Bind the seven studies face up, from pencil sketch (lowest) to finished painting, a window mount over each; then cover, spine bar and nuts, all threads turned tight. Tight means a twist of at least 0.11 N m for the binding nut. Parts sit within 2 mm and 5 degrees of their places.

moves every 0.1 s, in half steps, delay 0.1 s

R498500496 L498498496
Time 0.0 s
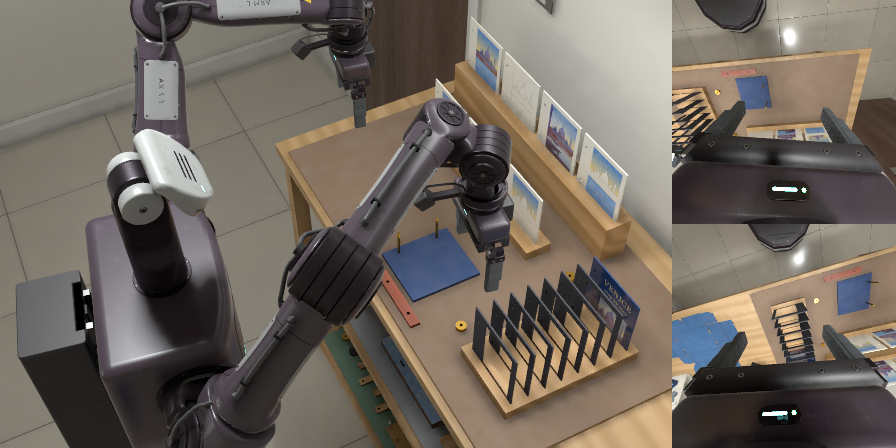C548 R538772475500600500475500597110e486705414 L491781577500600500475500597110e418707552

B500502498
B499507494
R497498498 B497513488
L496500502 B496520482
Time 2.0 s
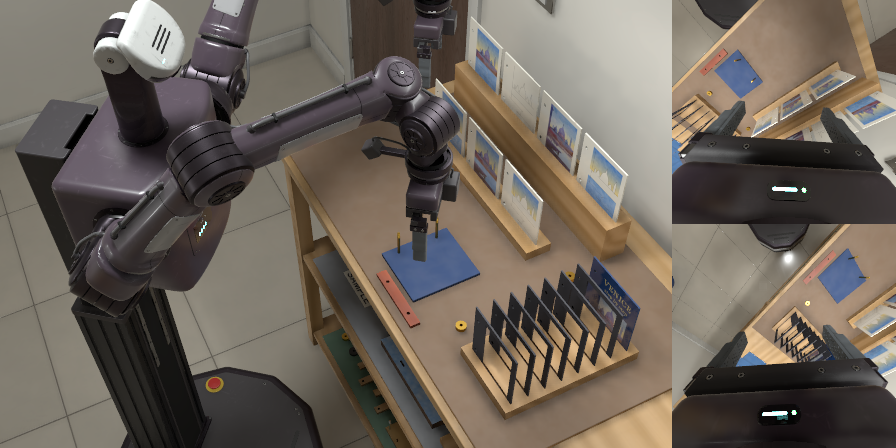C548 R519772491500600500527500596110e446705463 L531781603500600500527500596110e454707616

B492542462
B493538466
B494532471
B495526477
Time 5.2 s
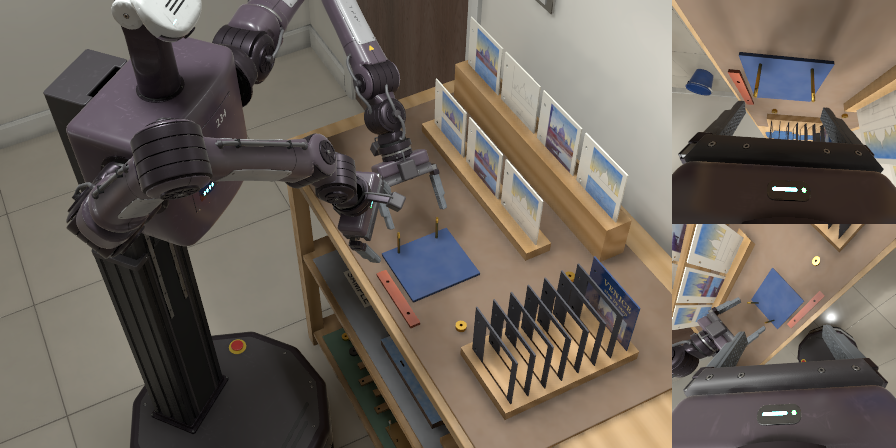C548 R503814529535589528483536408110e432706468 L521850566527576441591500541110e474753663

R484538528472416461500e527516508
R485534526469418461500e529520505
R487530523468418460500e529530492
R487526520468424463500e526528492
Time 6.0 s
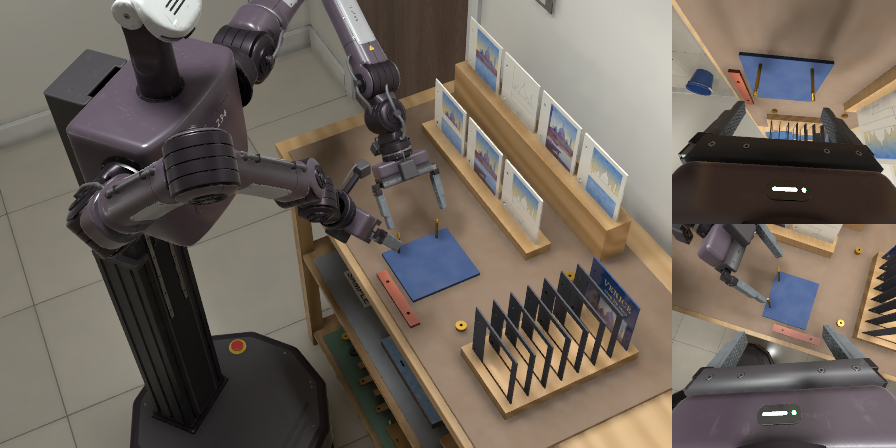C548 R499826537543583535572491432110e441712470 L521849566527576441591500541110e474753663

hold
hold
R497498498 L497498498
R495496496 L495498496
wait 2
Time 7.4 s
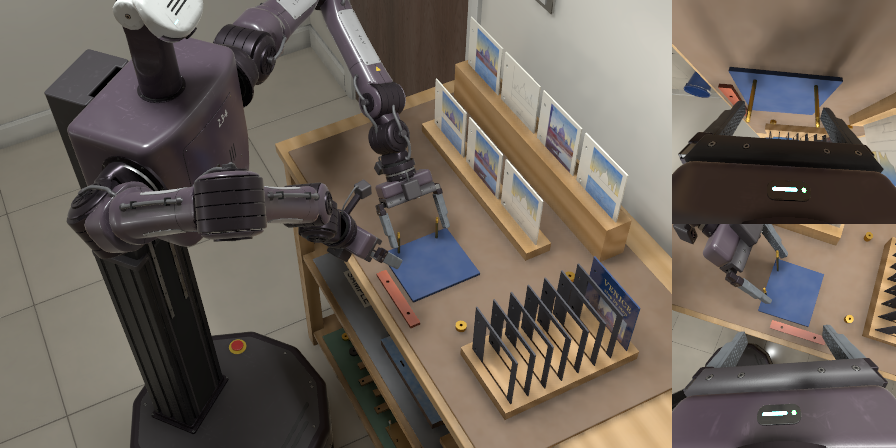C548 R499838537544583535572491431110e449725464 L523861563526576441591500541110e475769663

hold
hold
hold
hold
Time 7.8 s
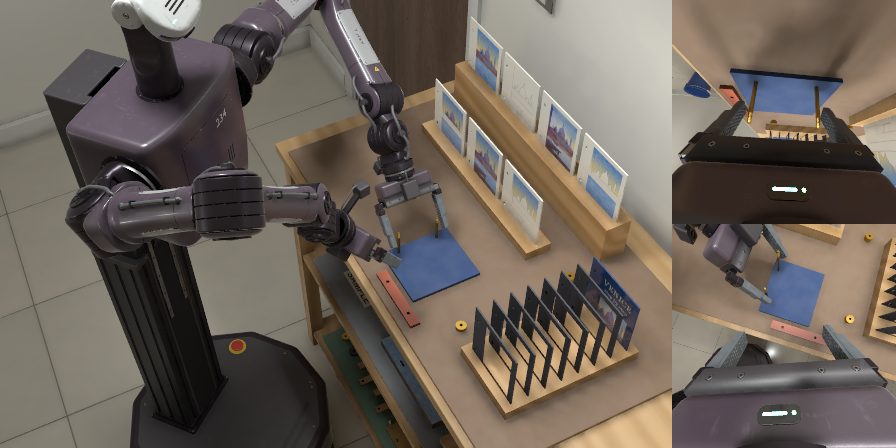C548 R498838537544583535572491431110e449725464 L523861563527576441591500541110e475769663

R498498499 L498496499
hold
hold
hold
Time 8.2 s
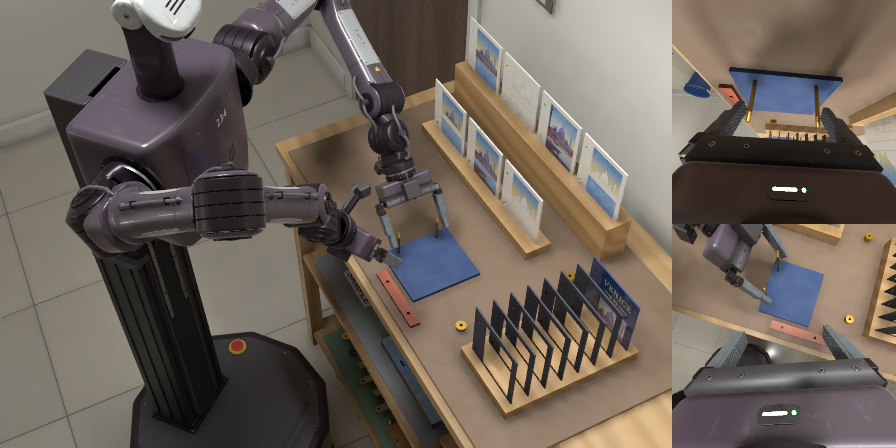C548 R499838537544583535572491431110e449725464 L523860563527576441591500541110e475769663

L498500499500500500497
hold
L497498500
hold
hold
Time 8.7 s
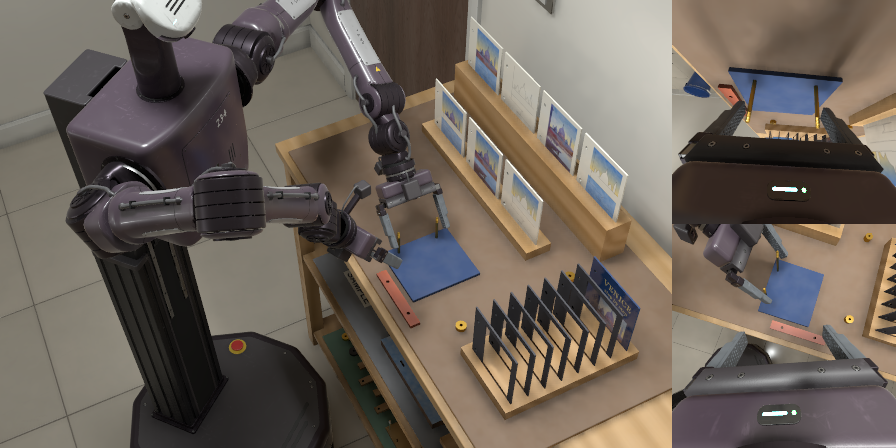C548 R499838537544583535572491431110e449725464 L523861563527576441591500541109e475770663

L497498500501500498497
hold
L498498499500500500497
hold
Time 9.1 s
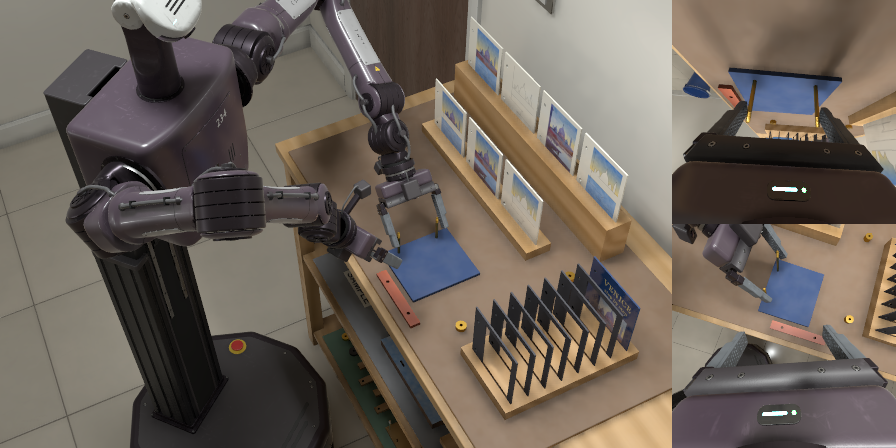C548 R499838537544583535572491431110e449725464 L523861563527576441591500541104e475769663

L498498499500498500497
hold
L496498499500500500497
hold
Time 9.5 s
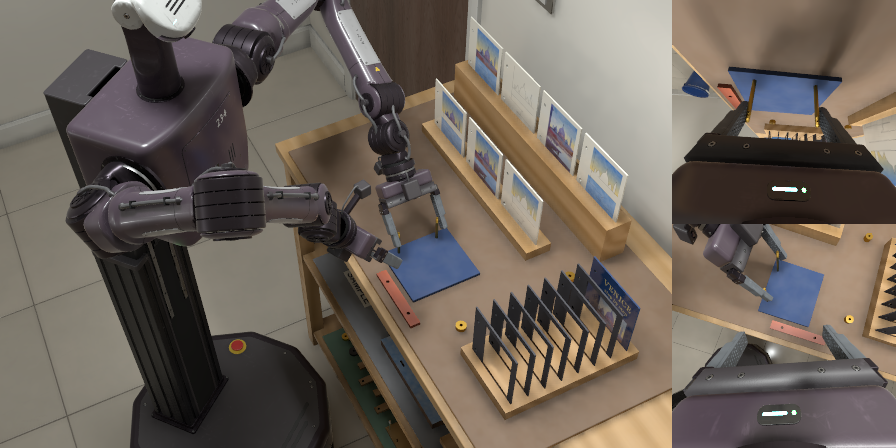C548 R499838537544583535572491431110e449725464 L523861563527576442591500542098e475770663

L497498500500500500497
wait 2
L497498500500496500500
L494498501500486500500
L489498501500476500500
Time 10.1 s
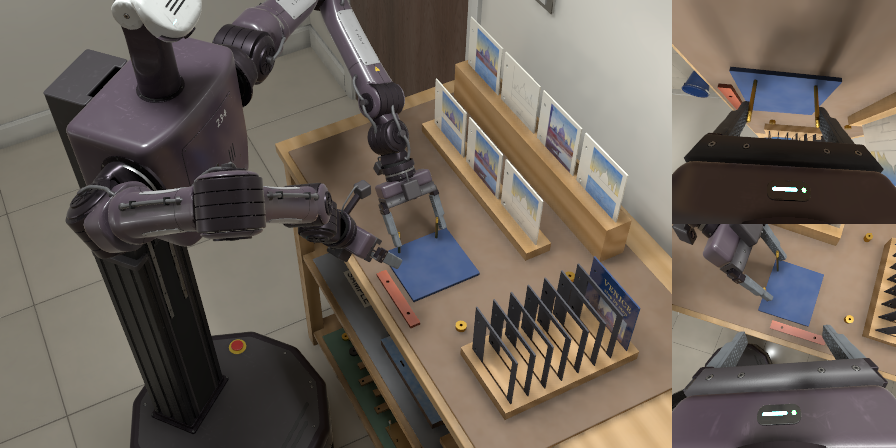C548 R499838537544583535572491431110e449725464 L523861563528576442590500543094e475769663

L486498502500470500500
L489498501500466500500
L489498501500466500500
L489498501500470500500
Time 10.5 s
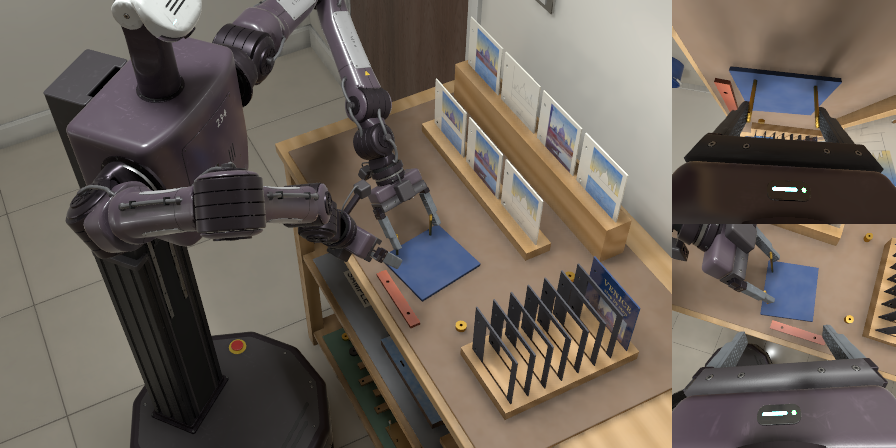C548 R499838537544583535572491431110e449725464 L521861564540577449579500562095e475770663

L489498501500474500500
L492498501500482500500
L494498501498492499500
hold
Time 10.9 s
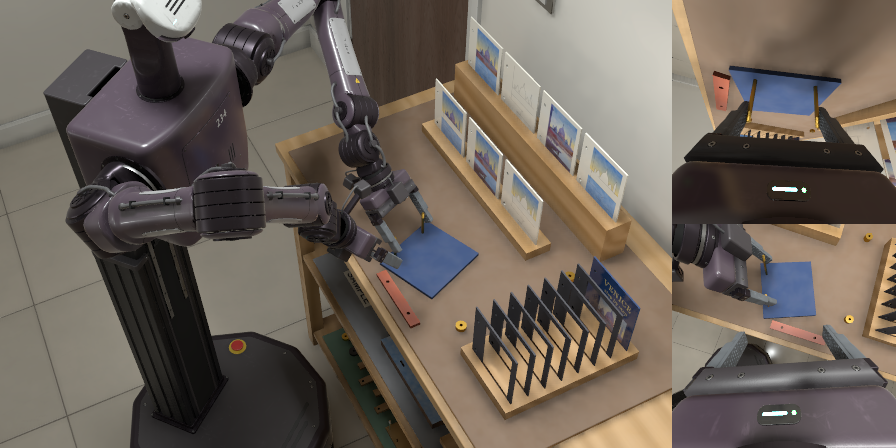C548 R499838537544583535572491431110e449725464 L519861564548577458565500576095e474773663

L497498500500500500500
hold
hold
L498498499500500500515
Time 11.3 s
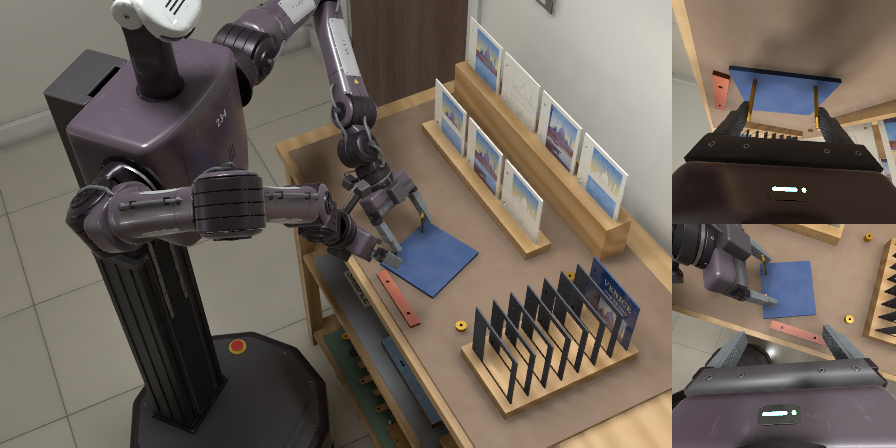C548 R499838537544583535572491431110e449725464 L519861564549577458565500576094e474773663

hold
hold
hold
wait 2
L497488500
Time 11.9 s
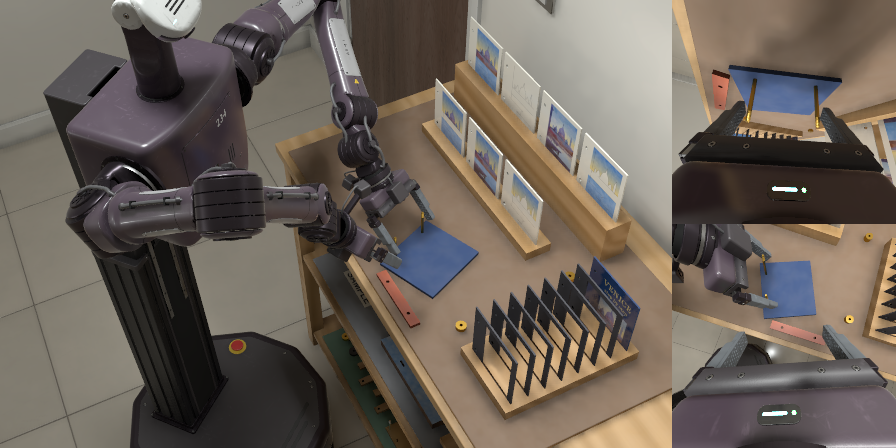C548 R499838537544583535572491431110e449725464 L520861564549577458565500576109e474773663

L496468499
L501450496
L511438489
L524438506501502498500
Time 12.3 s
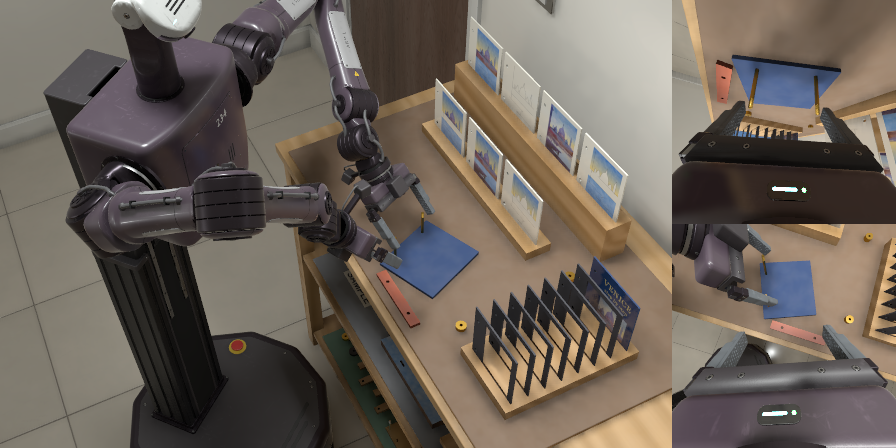C548 R499838537544583535572491431110e449725464 L520854564549577458565500576109e475768663

L536446545500506497500
L544450574500508497500
L549450584500510497500
L549450584501510496500
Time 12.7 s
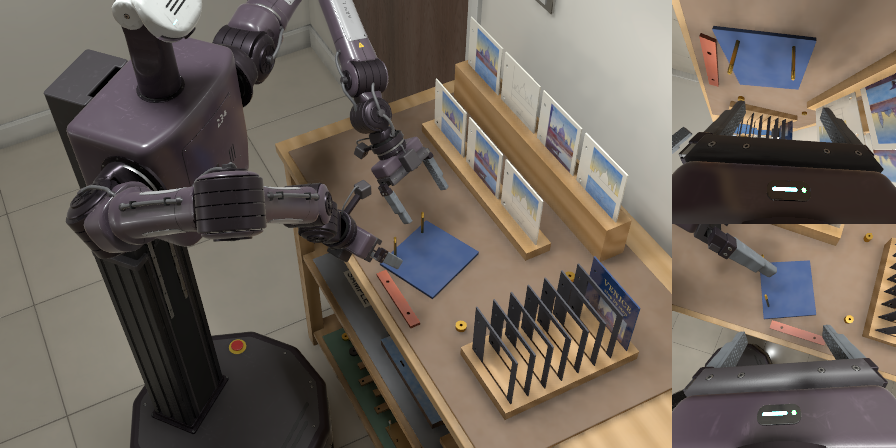C548 R499838537544583535572491431110e449725464 L528842572549576457567499574109e473746662

L552450583499510494500
L551448580499510494500
L550446579499512494500
L547446580499514494500
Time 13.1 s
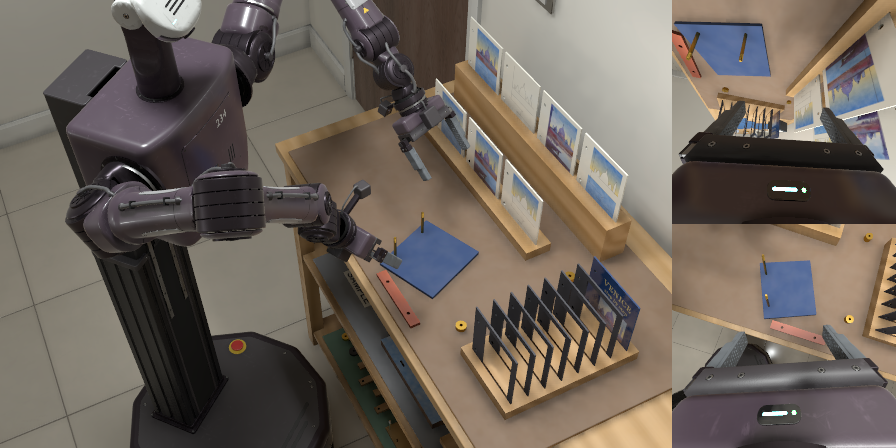C548 R499838537544583535572491431110e449725464 L539831591548574453573497569109e464726658

L545444578501514496500
L544444580500512497500e489486494
L544446580498514496500e498494496
L540450582497514498500
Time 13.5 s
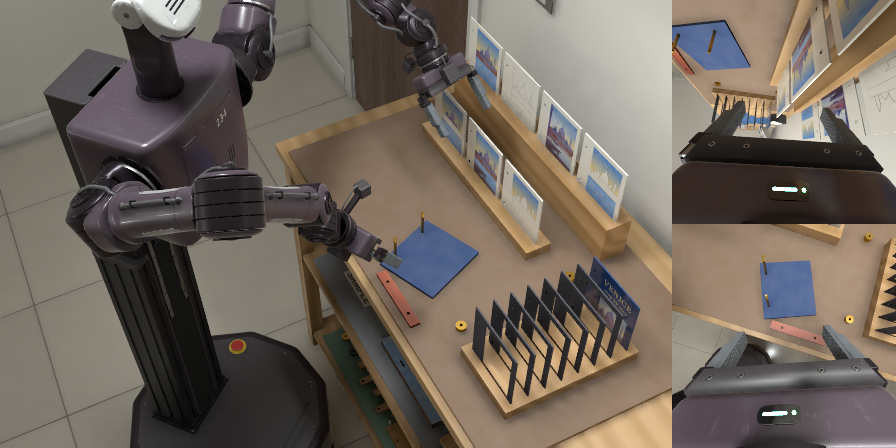C548 R499838537544583535572491431110e449725464 L550819609545573448579495561109e458721656

L539452583497514500500
L541456585497514500500
L541462587497512500500
L541470590498512503500
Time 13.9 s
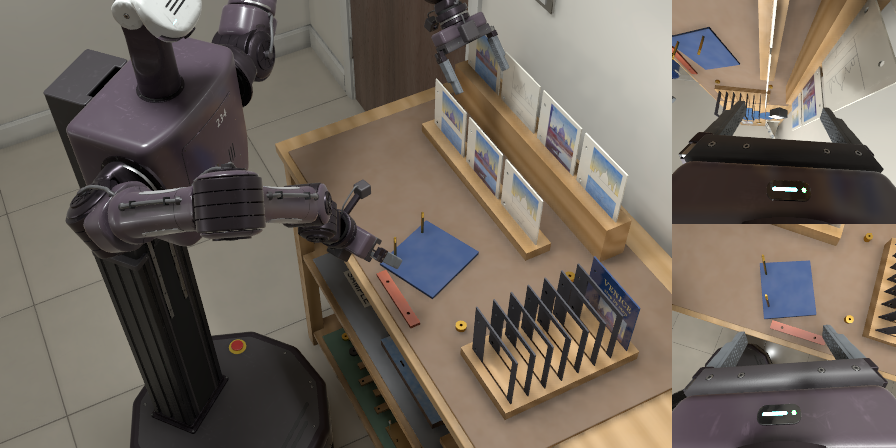C548 R499838537544583535572491431110e449725464 L560809628539571442586496552109e460723657

L544478593498512503500
L545492583498510503500
L541506567498506503500
L530512546499502502500
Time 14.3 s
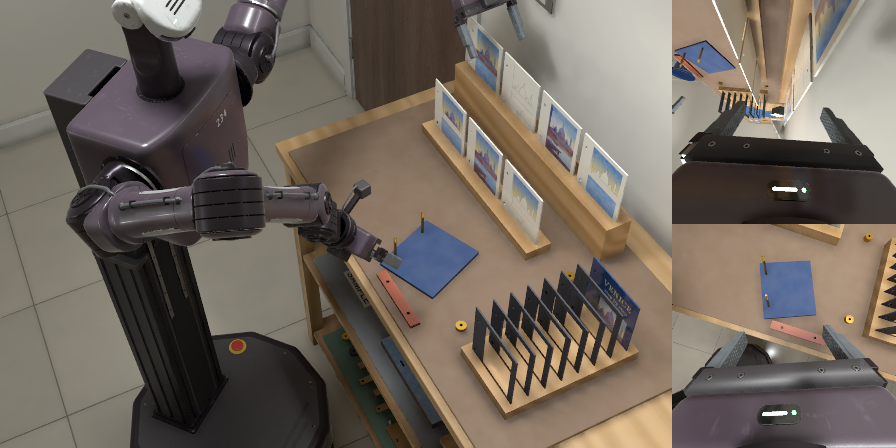C548 R499838537544583535572491431110e449725464 L570805647531571437590499543109e471733658

hold
L499496502501500498500
hold
L494496498
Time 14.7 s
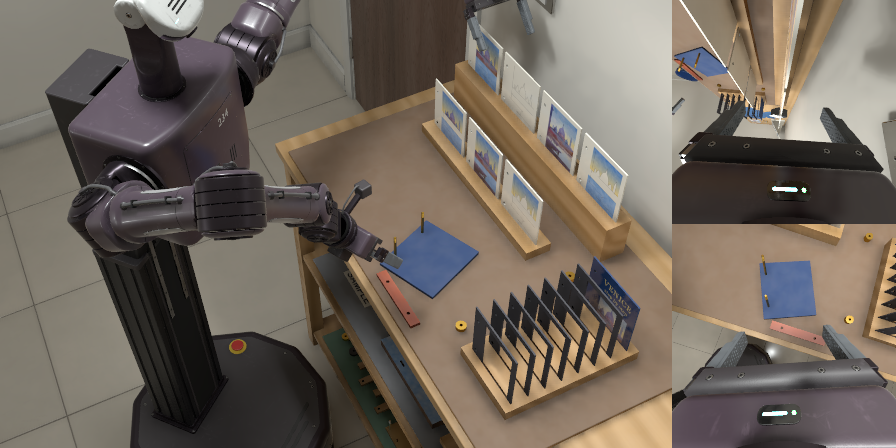C548 R499838537544583535572491431110e449725464 L575807653530571436591500542109e477739658

hold
R500500500 L497504498500500500460
L504524485500500500460
L508546473500500500460
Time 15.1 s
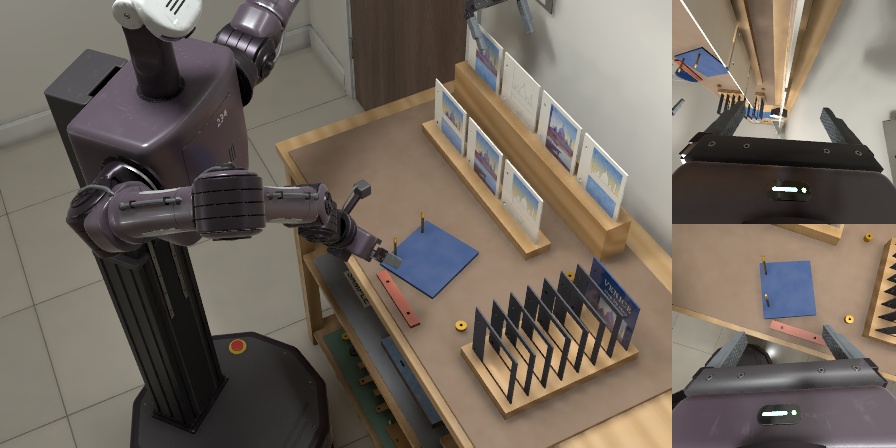C548 R499838537544583535572491431110e449725464 L575807653530571436591500542109e477739658

L507548475
L502534484
L498516493501500498460
L495502496501500498460
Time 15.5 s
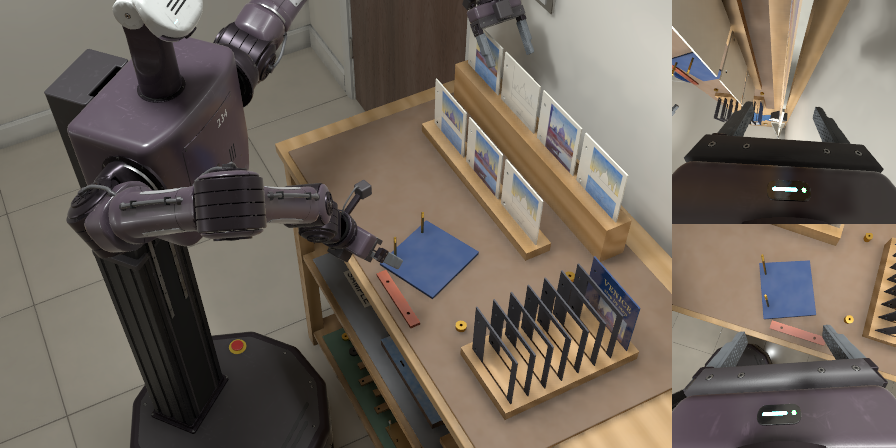C548 R499838537544583535572491431110e449725464 L577817649529571436591501542079e481744657

L494496498500500500460
L494496498500500500460
L494496498500500500460
L494496498500500500472
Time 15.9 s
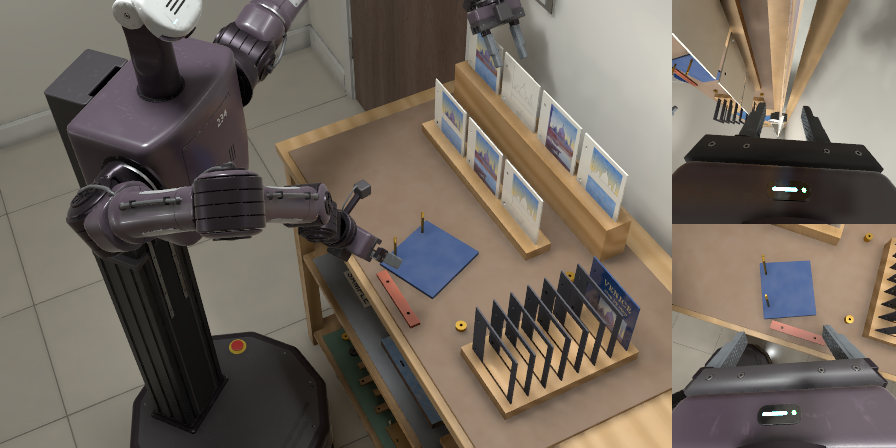C548 R499838537544583535572491431110e449725464 L577818649530571436591500542044e481744657

hold
hold
hold
hold
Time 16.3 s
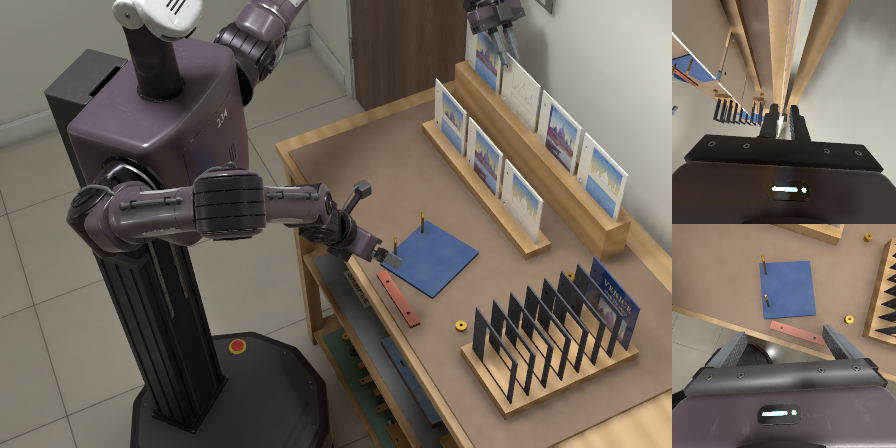C548 R499838537544583535572491431110e449725464 L577817649529571436591500542016e481744657

L492496497
L490496497
hold
hold
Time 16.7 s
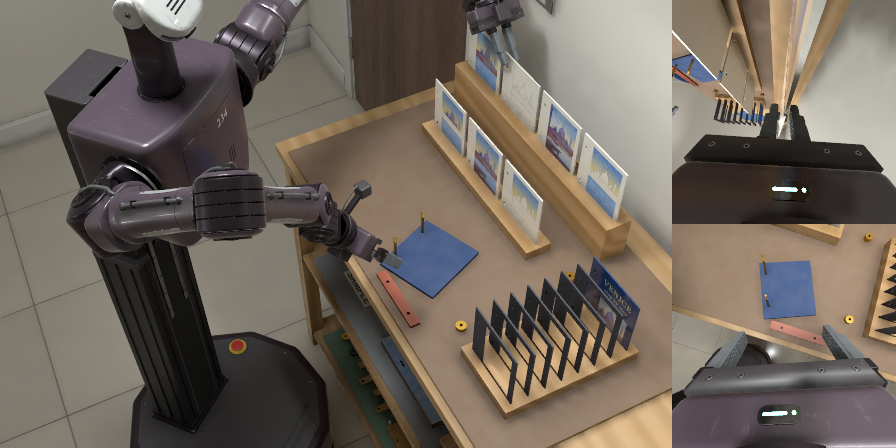C548 R499838537544583535572491431110e449725464 L577817649529571436591500542016e480744657

hold
L494496498500500500484
hold
hold
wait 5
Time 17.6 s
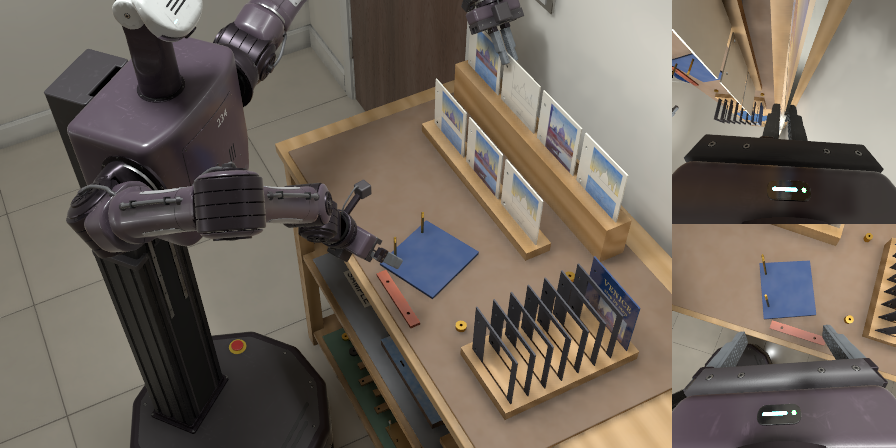C548 R499838537544583535572491431110e449725464 L577817649529571436591500542004e480744657

L494494498
L494478498
L494460498
L494444498
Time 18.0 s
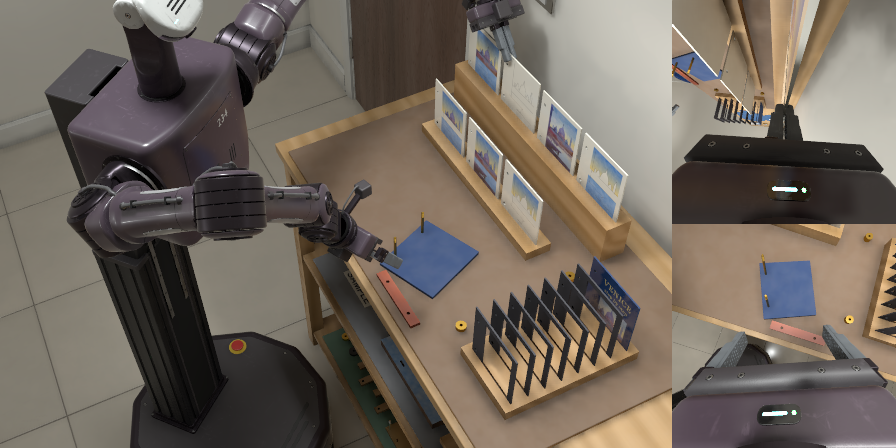C548 R499838537544583535572491431110e449725464 L577815649529571436591500542002e480743657

L488438493499500502500
L465434480489498511500
L443436466480496522500
L434444451476494527500
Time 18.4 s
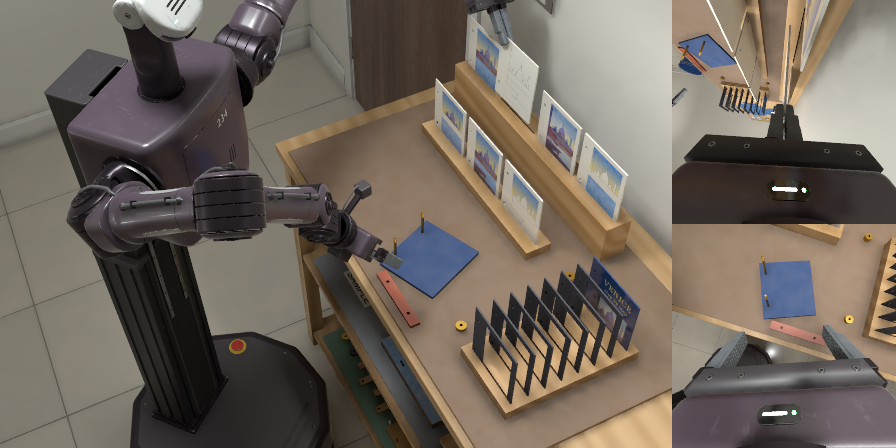C548 R499838537544583535572491431110e449725464 L572802646526569432590508543002e476737657

L433456443475492529500
L438470439476490527500
L445484437475490526500e462506519
L450496434475488526500
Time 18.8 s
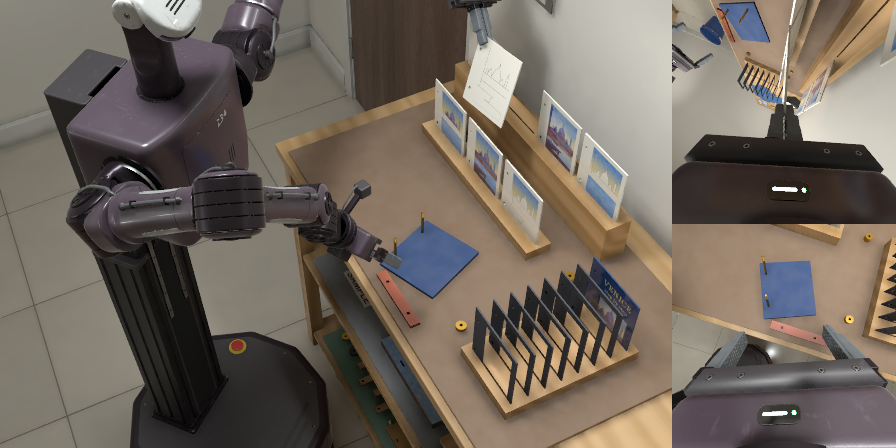C548 R499838537544583535572491431110e449725464 L559793634518560422582534546002e465733661

L453504433475488526500
L457512434476488524500
L459520433478486526500
L460528431478486526500
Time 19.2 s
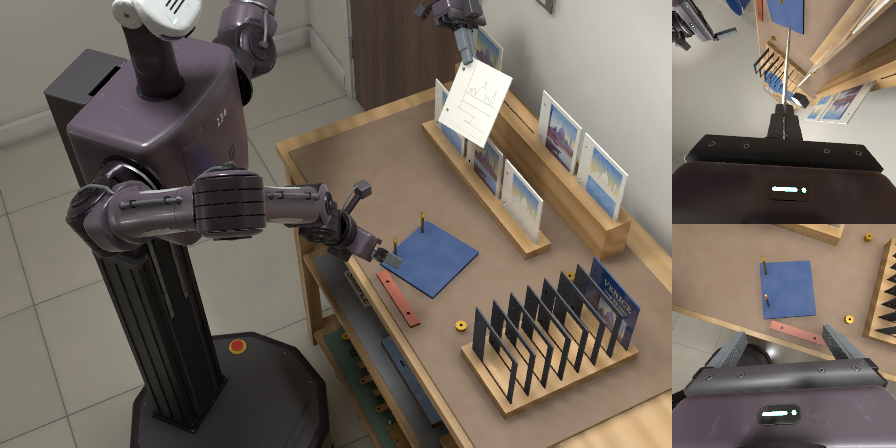C548 R499838537544583535572491431110e449725464 L550796620516548414569558544002e456738666

L463534431476488524500
L467542431476490527500
L467550431476490527500
L468556430476490527500
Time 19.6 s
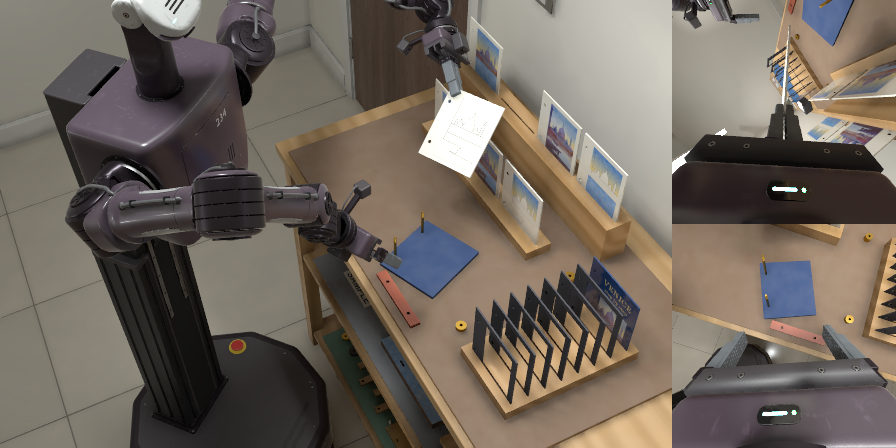C548 R499838537544583535572491431110e449725464 L543804604515535408551577538002e452748670

L470560431478492528500
L469568433479494527500
L469574435479496527500
L470578441478498528500
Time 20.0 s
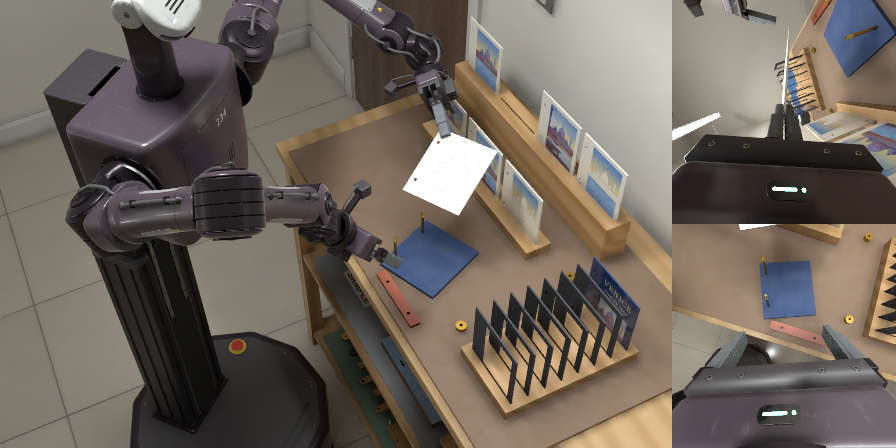C548 R499838537544583535572491431110e449725464 L536819589514522404531592526002e456756670

L470582447479502527500
L471586452480506525500
L474584462482508524500
L480574474485508519500
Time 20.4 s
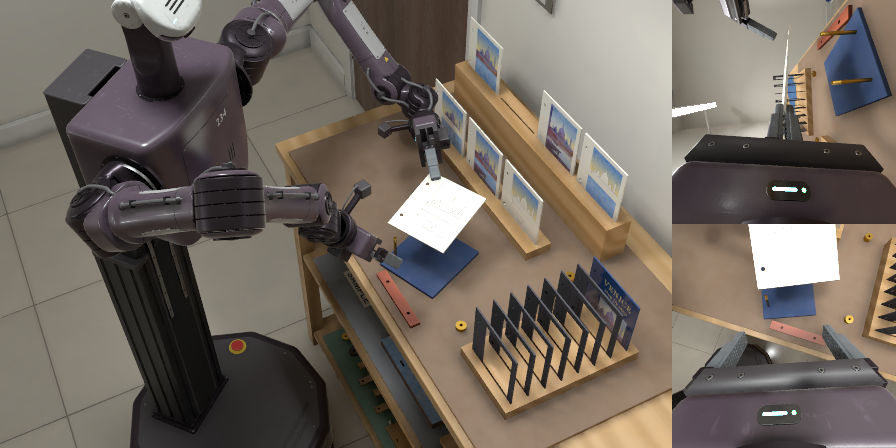C548 R499838537544583535572491431110e449725464 L531838578508509401511599510002e473766664

L484558485489506511500e543572458
L489538494494502505500e516554477
L493522499e504532488
L498508499e502516494
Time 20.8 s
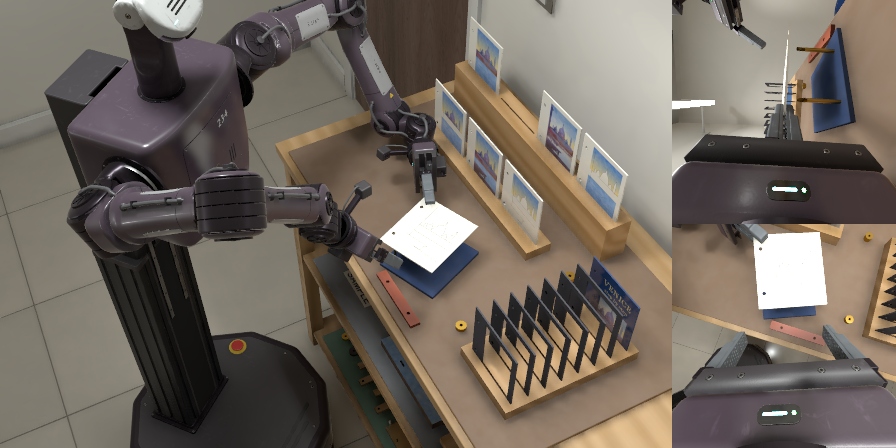C548 R499838537544583535572491431110e449725464 L529850576504503400503600503002e484780655

L498504499e500510497
hold
hold
hold
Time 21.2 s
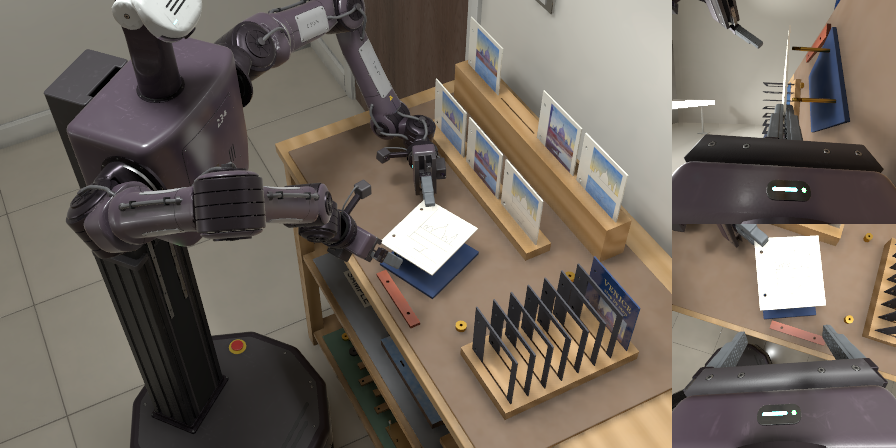C548 R499838537544583535572491431110e449725464 L529851575504503400503600503002e484782655

hold
hold
L498498499
L500498500
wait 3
